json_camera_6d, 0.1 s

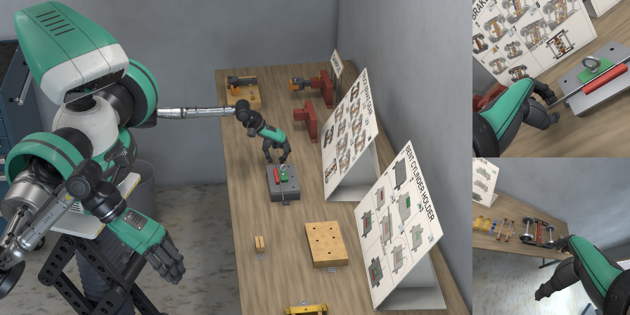R -162 206 1364, 4 82 57, 94 16 -30, 96, tips 15 -12 123, 21 106 124, 4 106 125, -13 107 122, -28 104 102. L 137 5 2422, 5 83 56, -100 8 -3, 22, tips 15 -29 124, 24 -65 126, 6 -65 125, -10 -40 66, -22 -39 60. Base. Camera 1425, -4 -82 -57
{"right": {"position": [-0.162, 0.206, 1.364], "rotation": [0.335, -0.550, 0.765, 0.941, 0.158, -0.298], "gripper": 0.096, "thumb": [0.015, -0.012, 0.123], "index": [0.021, 0.106, 0.124], "middle": [0.004, 0.106, 0.125], "ring": [-0.013, 0.107, 0.122], "little": [-0.028, 0.104, 0.102]}, "left": {"position": [0.137, 0.005, 2.422], "rotation": [0.076, 0.557, -0.827, -0.996, 0.084, -0.034], "gripper": 0.022, "thumb": [0.015, -0.029, 0.124], "index": [0.024, -0.065, 0.126], "middle": [0.006, -0.065, 0.125], "ring": [-0.010, -0.040, 0.066], "little": [-0.022, -0.039, 0.060]}, "base": [0.000, 0.000, 0.000]}

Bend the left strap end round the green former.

{"right": {"position": [-0.162, 0.207, 1.364], "rotation": [0.335, -0.550, 0.765, 0.941, 0.159, -0.298], "gripper": 0.096, "thumb": [0.015, -0.012, 0.123], "index": [0.021, 0.106, 0.124], "middle": [0.004, 0.106, 0.125], "ring": [-0.013, 0.107, 0.122], "little": [-0.028, 0.104, 0.102]}, "left": {"position": [0.154, 0.004, 2.423], "rotation": [0.076, 0.557, -0.827, -0.996, 0.085, -0.034], "gripper": 0.022, "thumb": [0.015, -0.029, 0.124], "index": [0.024, -0.065, 0.126], "middle": [0.006, -0.065, 0.125], "ring": [-0.010, -0.040, 0.066], "little": [-0.022, -0.039, 0.059]}, "base": [0.000, 0.000, 0.000]}
